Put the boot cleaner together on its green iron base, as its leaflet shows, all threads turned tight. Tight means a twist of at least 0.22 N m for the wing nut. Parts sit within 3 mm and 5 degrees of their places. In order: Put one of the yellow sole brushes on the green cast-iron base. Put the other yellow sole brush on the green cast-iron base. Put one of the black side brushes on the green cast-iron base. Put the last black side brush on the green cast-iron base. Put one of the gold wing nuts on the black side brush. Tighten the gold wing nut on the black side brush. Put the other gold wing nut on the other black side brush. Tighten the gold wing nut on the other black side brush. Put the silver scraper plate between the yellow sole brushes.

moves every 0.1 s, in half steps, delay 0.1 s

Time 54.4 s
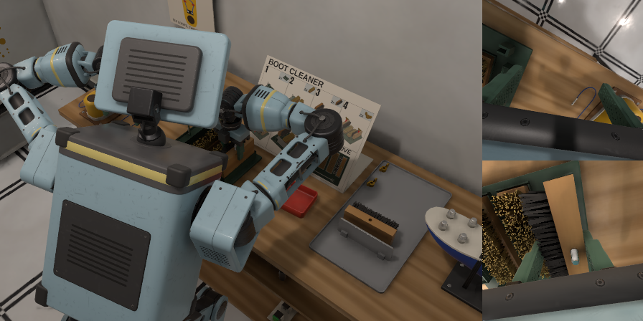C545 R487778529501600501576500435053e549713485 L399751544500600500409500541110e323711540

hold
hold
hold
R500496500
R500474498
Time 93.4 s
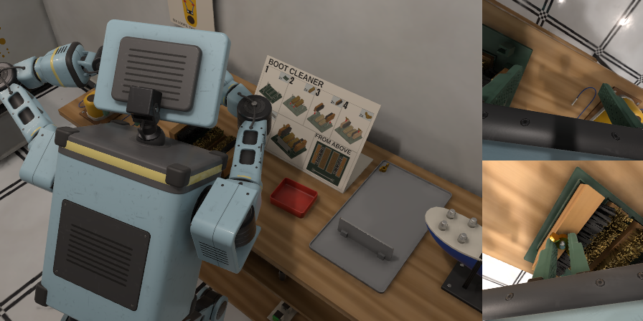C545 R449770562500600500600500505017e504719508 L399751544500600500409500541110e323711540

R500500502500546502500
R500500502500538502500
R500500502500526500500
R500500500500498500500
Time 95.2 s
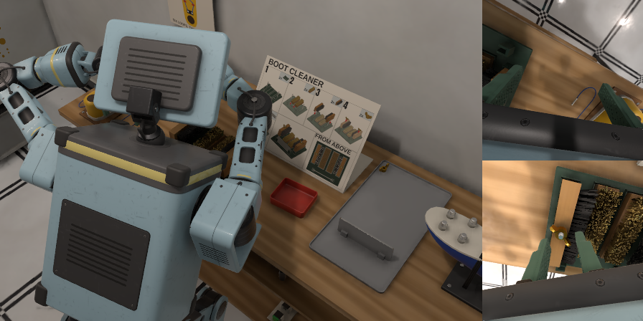C545 R450761561500600501597500475036e505714507 L399751544500600500409500541110e323711540

R579476445502514500500
R588494438500516500500
R590498438502518500500
R590500440502518502500
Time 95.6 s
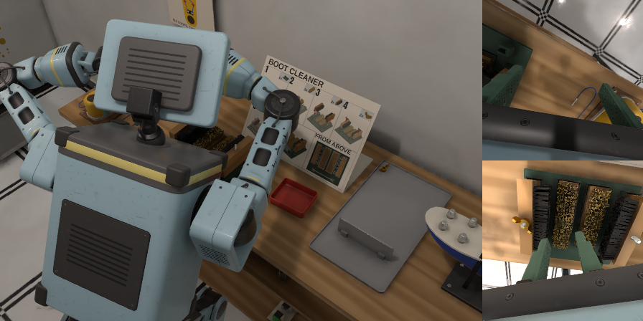C545 R466754550500600502594501465036e525710501 L399751544500600500409500541110e323711540

R590502440500518502500
R590502440500518500500
R592502441500518500500
R592504441502518502500e576506420
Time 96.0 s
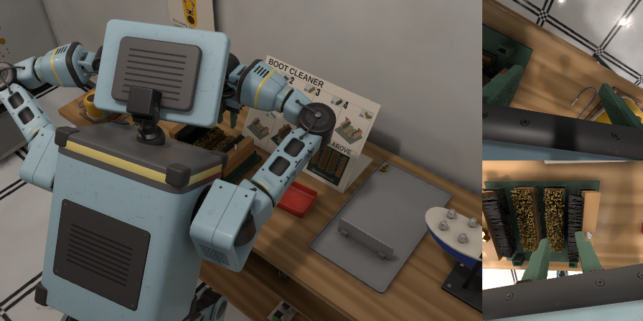C545 R486754536499600505588503453036e546712487 L399751544500600500409500541110e323711540

R592504441502518502500e571506413
R593504443500518500500e566510409
R593504443500518500500
R591504445502518500500
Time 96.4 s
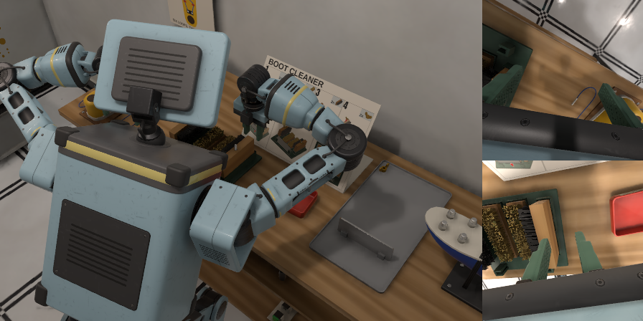C545 R506754523499600506581505441036e562714468 L399751544500600500409500541110e323711540

R593504445502520502500
R593506445502520502500
R593506445502518502500e525512397
R593506447502518500500
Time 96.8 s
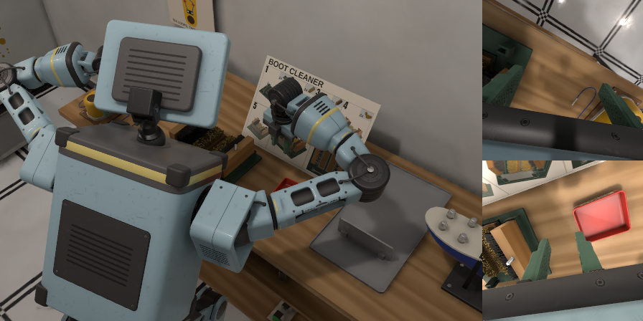C545 R527755511498600508571507430036e572718446 L399751544500600500409500541110e323711540

R595506447502518500500
R596508450500518502500
R596506453502518502500
R597508458502518502500
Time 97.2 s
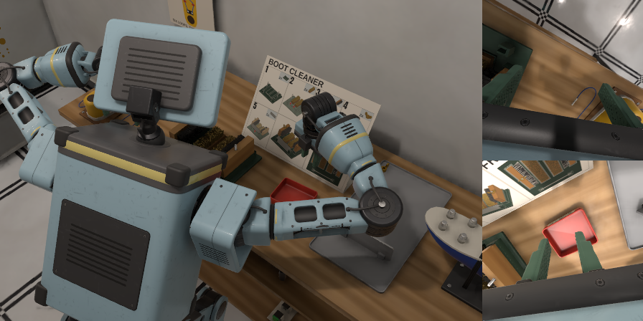C545 R548757499498599510561509421036e575722424 L399751544500600500409500541110e323711540

R600508464502518502500
R605510473502518500500
R604510481502518500500
R604512491502518502500
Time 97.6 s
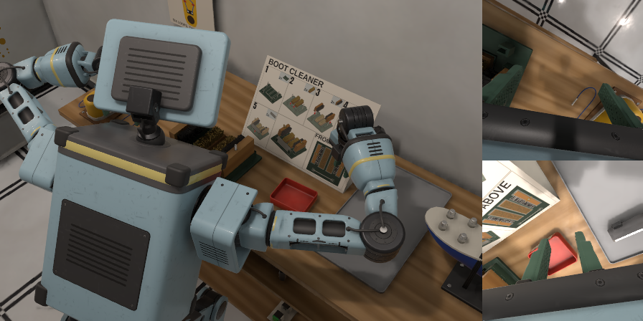C545 R570759491497599512549512414036e573725410 L399751544500600500409500541110e323711540

R607514504502518502500
R604516519502518502500
R601518531502518502500e509494546
R592522548502518502500e509492564
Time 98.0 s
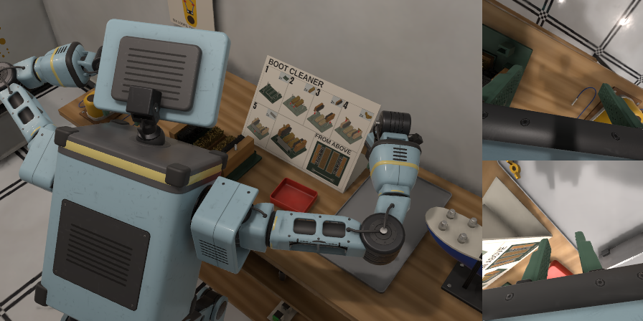C545 R593762491497599514536514408036e574726412 L399751544500600500409500541110e323711540

R584526563504518501500
R555536579502516500500
R527542593502514500500
R503540591502510500500
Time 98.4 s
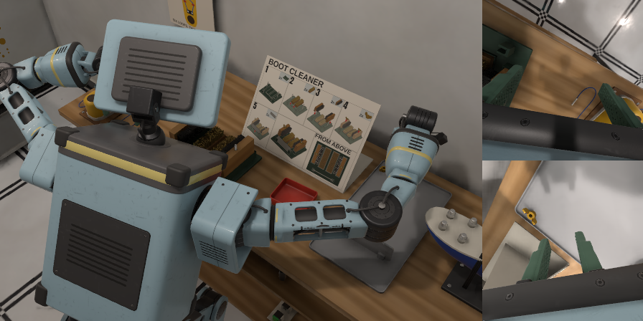C545 R611768503496599515523516404036e575725429 L399751544500600500409500541110e323711540

R488534579502508500500
R488522555
R492512529
R496504512
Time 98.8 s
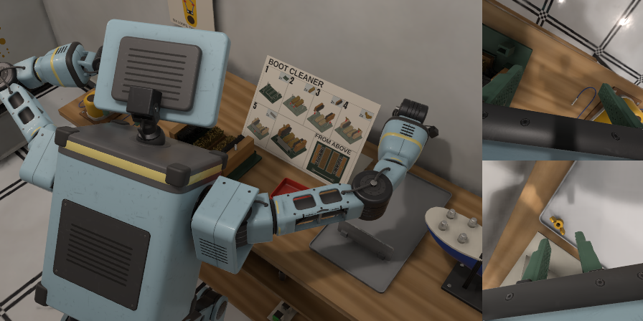C545 R611775519496599516518517403036e573727444 L399751545500600500409500541110e323711540

hold
hold
hold
R497522504500500500492
R497544508
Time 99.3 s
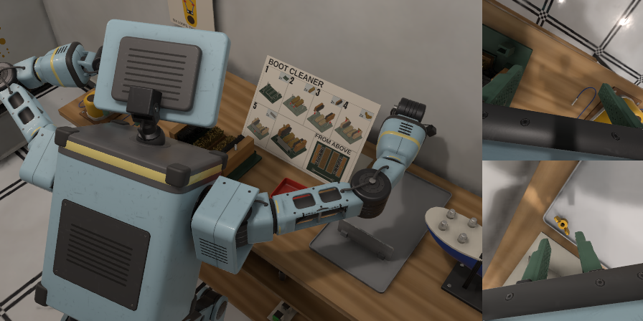C545 R610776520497599517518517403036e573728445 L399751544500600500409500541110e323711540

R497562510
R497566510
R499552508
R499534506
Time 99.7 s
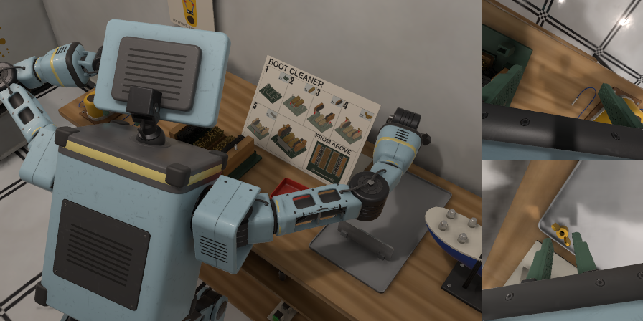C545 R609788522497599516518517403028e572732447 L399751544500600500409500541110e323711540

R499516504
R500504502
hold
hold
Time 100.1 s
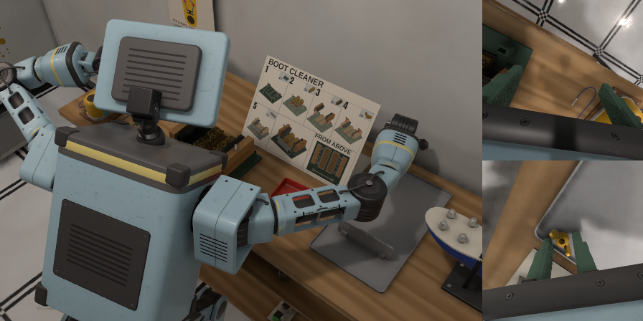C545 R609793523497599517518517403028e572734448 L399751544500600500409500541110e323711540

hold
R500502500
hold
R500504500
hold
R500504500
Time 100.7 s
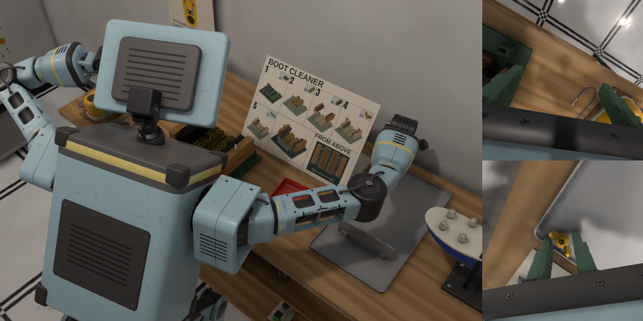C545 R609793523497599517518517403028e572735448 L399751544500600500409500541110e323711540

R500504500
R500504500
R500500500
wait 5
R500500498498500500500
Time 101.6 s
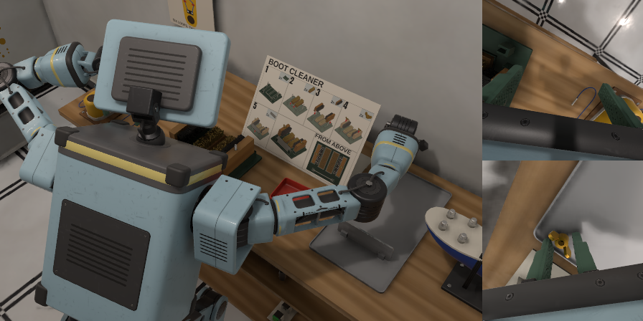C545 R609794523497599517518517403028e572735448 L399751544500600500409500541110e323711540

R501498496496500499500
R501498490494500499500
R504498484492502499500
R505500479490502499500
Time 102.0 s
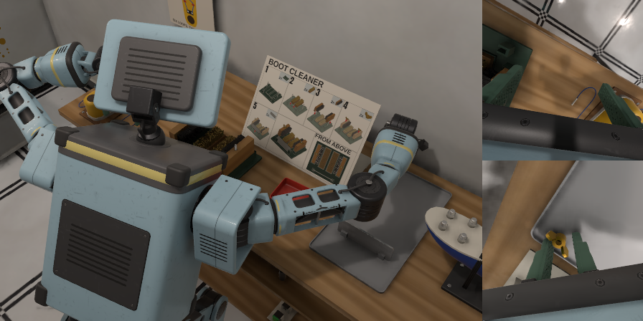C545 R609793521497599513518513402028e572734448 L399751544500600500409500541110e323711540

R503502476486500496500
R503502480484500496500
R502502486486500498500
R501504492492500499500
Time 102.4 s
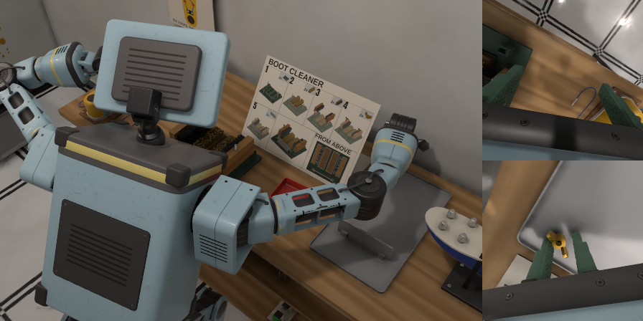C545 R610793517500600503517503402028e572734449 L399751544500600500409500541110e323711540

R501504494496500499500
R500502498
hold
hold
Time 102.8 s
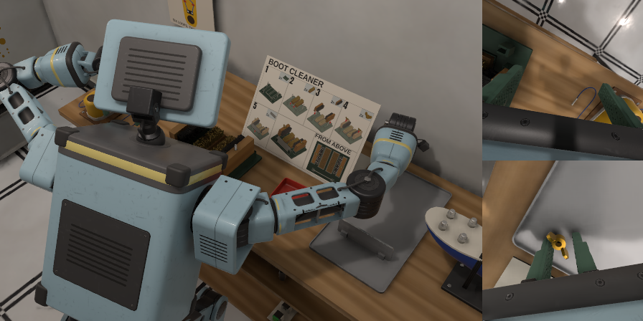C545 R611794516500600500517500401028e571733450 L399751544500600500409500541110e323711540

hold
R500500500500500500472
hold
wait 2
R500488498
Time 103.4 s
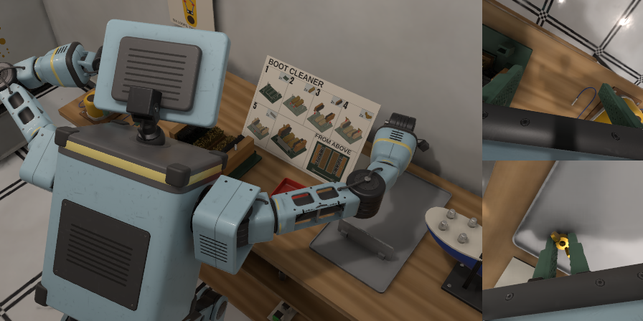C545 R611794516500600500517500401017e571734450 L399751544500600500409500541110e323711540

R501464492
R502452470
R506454434
R497460411500498500500
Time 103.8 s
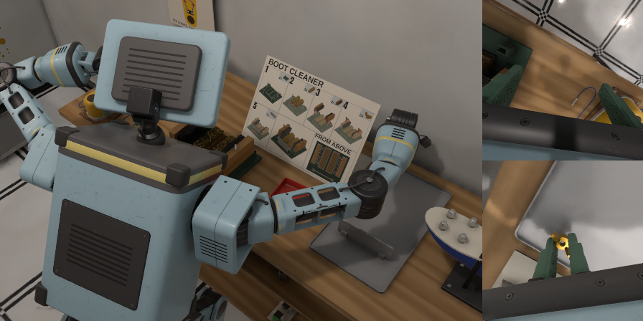C545 R611788513500600500517500402016e573731446 L399751545500600500409500541110e323711540

R479462408
R455464419500486502500
R431466433498466502500
R415468449498448500500
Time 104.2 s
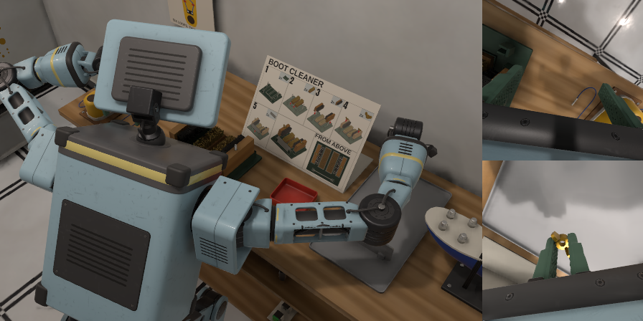C545 R606779494500600501522501402016e575729424 L399751544500600500409500541110e323711540

R407470462498438500500
R401472473498432502500
R397474487500428502500
R395476501500428500500
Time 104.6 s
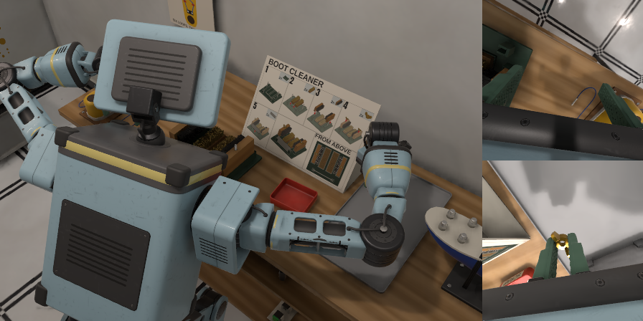C545 R586773485501600500562500421016e574728410 L399751544500600500409500541110e323711540

R397476513500430500500
R397478525498428502500e507488537 Le502500500
R400480534498428502500e508484554
R401480542500428500500
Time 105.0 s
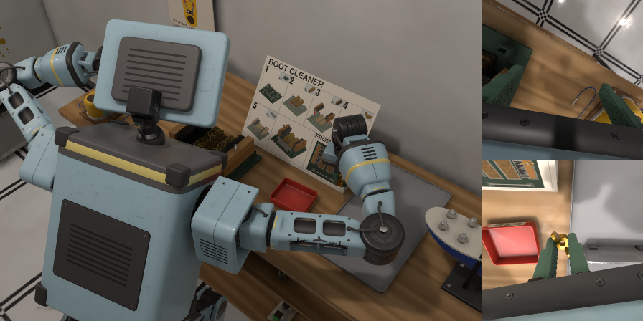C545 R564767488501600500594500465016e574726413 L399751544500600500409500541110e323711540

R404482547500428500500
R408484547500430500500
R408484549500430502500
R406486549500430502500e488486595
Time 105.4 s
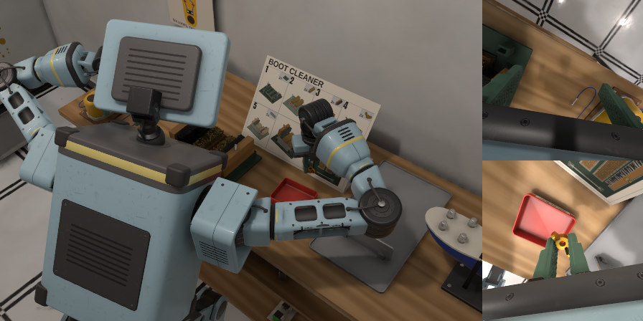C545 R543763498501600500598499519016e575724430 L399751544500600500409500541110e323711540

R408488551500432500500e482482596
R408490551500432500500
R408492549500432500500
R406496551500432500500
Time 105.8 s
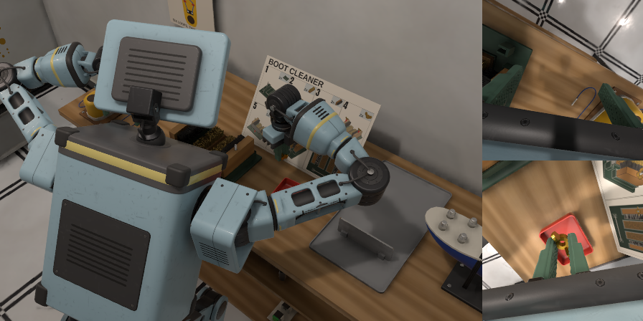C545 R522760509500600500575500567016e571721452 L399751544500600500409500541110e323711540

R408500551502434500500
R412502548502446500500e449492583
R419504543500464500500
R438504533500480502500
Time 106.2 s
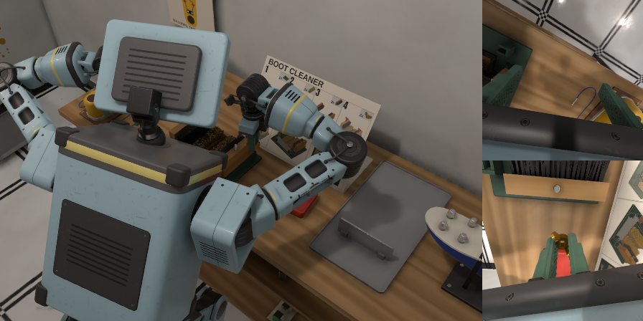C545 R502760520500600500534500594016e560720473 L399751544500600500409500541110e323711540

R463504521
R485502508
R496500501
hold
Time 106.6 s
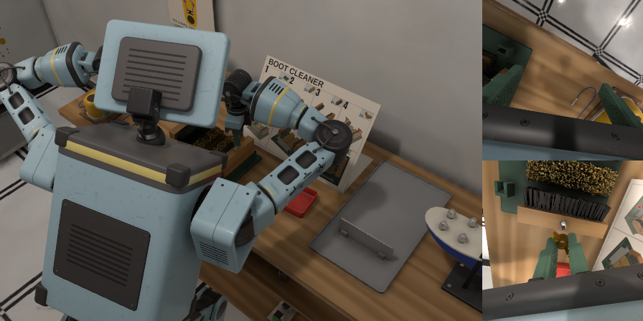C545 R492761525500600500526501597016e554720481 L399751544500600500409500541110e323711540

hold
R500502500
R498504502
R495506503
R495506505
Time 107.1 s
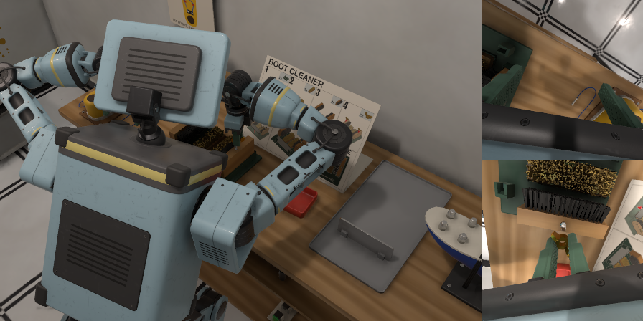C545 R492761525500600500526500597016e553720482 L399751544500600500409500541110e323711540

R495506505
R495508503502500498500
R495508503
R495508503500500500500
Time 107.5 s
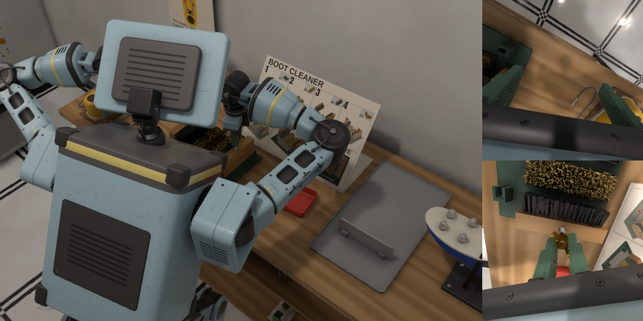C545 R491763526500600500526500597016e552720483 L399751544500600500409500541110e323711540

R498510502
R498510500
R500510500
R500510500
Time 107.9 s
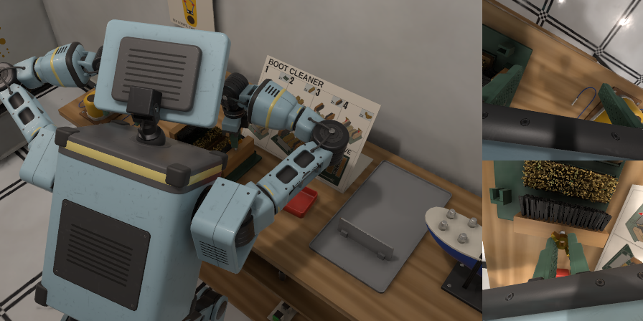C545 R490765527500600500526500597016e552722483 L399751544500600500409500541110e323711540

R500510500
R500510500
R500510500
R500510500
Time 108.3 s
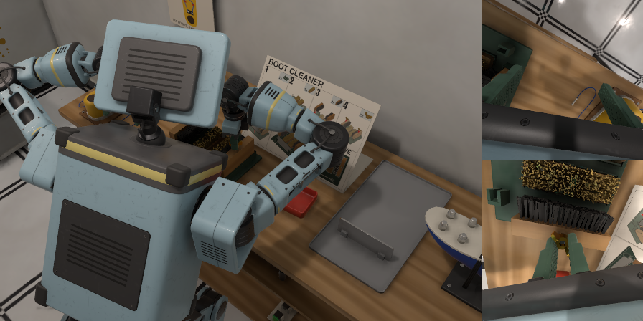C545 R490767527500600500526500597016e552723483 L399751544500600500409500541110e323711540

R500508502500508500500
R500504502500546500500
R500502502500588500500
R500502502500608502500e503490496
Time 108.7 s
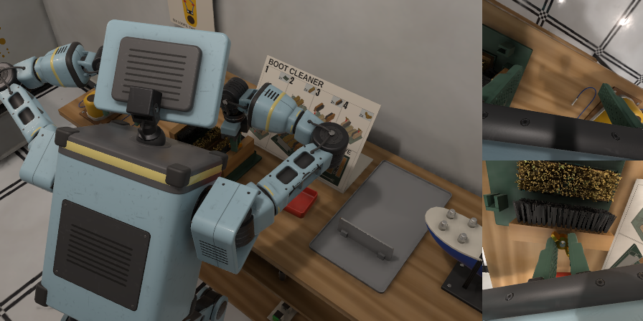C545 R490769527500600500540500592016e552724483 L399751544500600500409500541110e323711540

R500502502502602502500
R500502502500562500500
R502502502500522500500
hold
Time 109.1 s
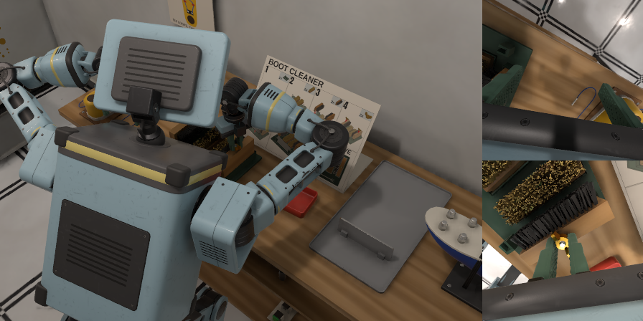C545 R490769527501600500588499547016e552722483 L399751544500600500409500541110e323711540

hold
R500500500
hold
hold
hold
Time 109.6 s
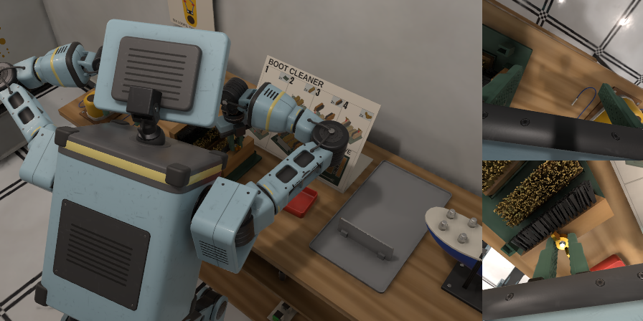C545 R490769527501600500589499545016e552722483 L399751544500600500409500541110e323711540

R500500500500500500531
hold
hold
hold
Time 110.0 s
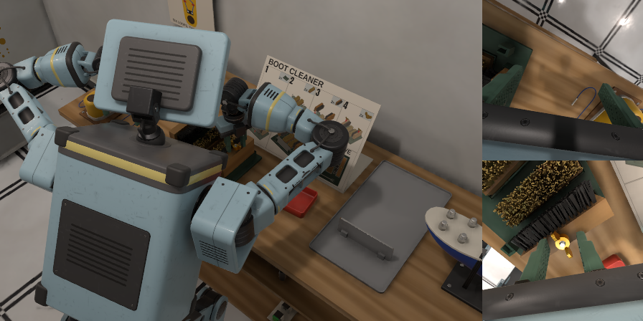C545 R490769527501600500589499545046e552722483 L399751544500600500409500541110e323711540

hold
R507492505
R515484510
R508488525500492500500
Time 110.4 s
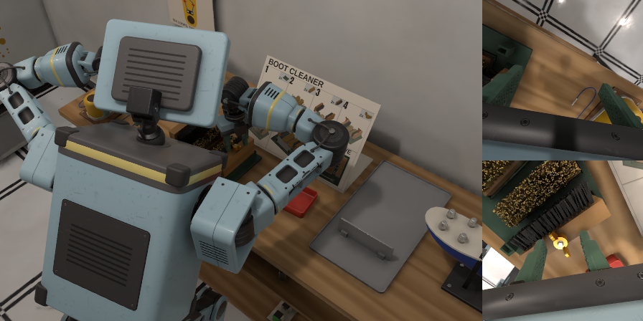C545 R491768527501600500589499545047e552722483 L399751544500600500409500541110e323711540

R498496542500482500500
R504500543500476500500
R521500533500476500500
R534500515502476500500
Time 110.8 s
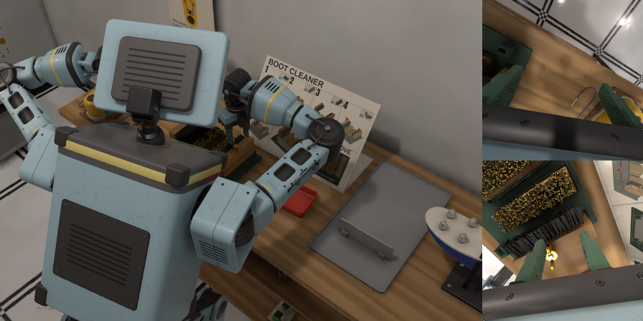C545 R492767535500600500582500557048e550721486 L399751544500600500409500541110e323711540

R539500494502476500500
R534500475500476498500
R523502465500478498500
R502502462500476500500
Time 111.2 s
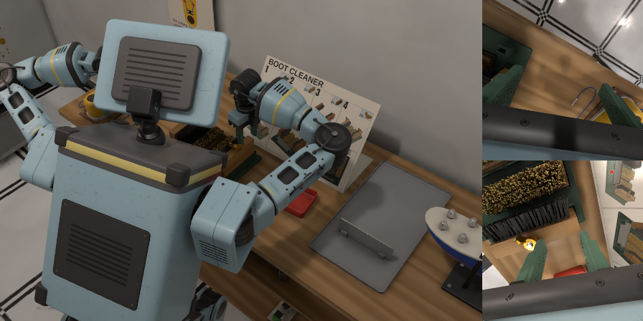C545 R500767533501600501570499571047e554722482 L399751545500600500409500541110e323711540

R479500467500476500500
R460500484500476500500
R451500501498476500500
R451502519498476500500
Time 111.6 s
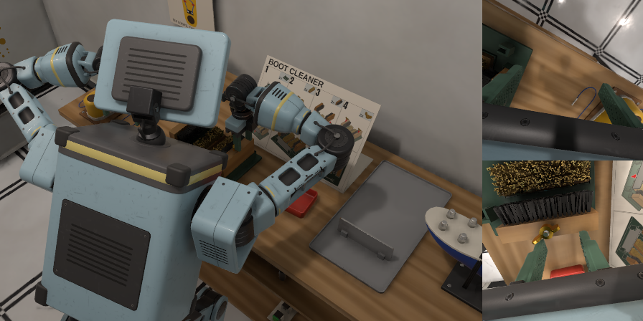C545 R495767528500600501556499583047e555723480 L399751544500600500409500541110e323711540

R455502534500476500500
R474500543500476502500e469496530
R498500544500478502500e484492514
R522500531502478502500
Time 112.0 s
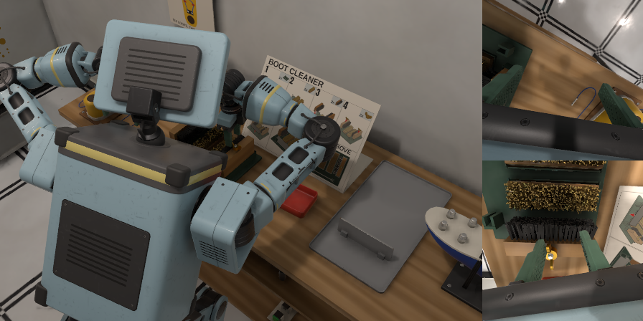C545 R488767535501600500540500592048e547722488 L398751544500600500409500541110e323711540

R536500515502478500500
R541502496500478498500
R539500482500476498500
R523500469500476500500
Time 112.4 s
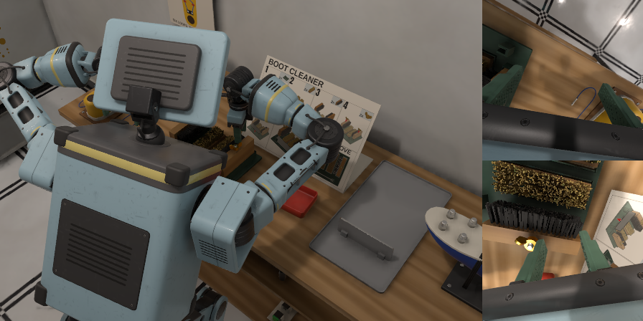C545 R495767537501600500524500597047e549722486 L399751545500600500409500541110e323711540

R500500460500476500500
R475500466500476500500
R457502477500476500500
R447502492498476500500
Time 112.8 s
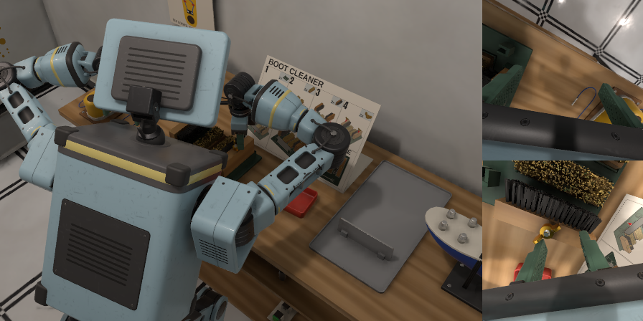C545 R493767530500600501505499600047e553723482 L399751544500600500409500541110e323711540

R445500506498476500500
R458500524500476500500
R478500537500478500500
R503500537500478500500
